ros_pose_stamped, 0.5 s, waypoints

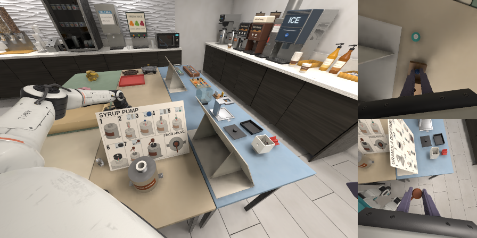R 387 -217 360, 26 15 -95, 50 -87 0, 32. L 502 588 32, 16 -7 -98, 39 92 0, 16. Base. Head 30 40. Camera 144 42 593, 66 38 -64, 50 -87 0
right_pose: {position: {x: 0.3867, y: -0.2166, z: 0.3598}, orientation: {x: -0.955, y: -0.256, z: -0.145, w: 0.040}}
right_gripper: {position: 0.0325}
left_pose: {position: {x: 0.5016, y: 0.5876, z: 0.0321}, orientation: {x: 0.199, y: 0.976, z: -0.018, w: 0.086}}
left_gripper: {position: 0.0162}
base: {forward: 0.0000, left: 0.0000, turn_left: 0.000}
head: {pan: 0.522, tilt: 0.698}

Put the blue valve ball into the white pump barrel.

right_gripper: {position: 0.0227}
left_pose: {position: {x: 0.4877, y: 0.5697, z: 0.2039}, orientation: {x: 0.426, y: 0.902, z: -0.019, w: 0.064}}
left_gripper: {position: 0.0000}
base: {forward: 0.0001, left: 0.0000, turn_left: 0.000}
head: {pan: 0.521, tilt: 0.697}
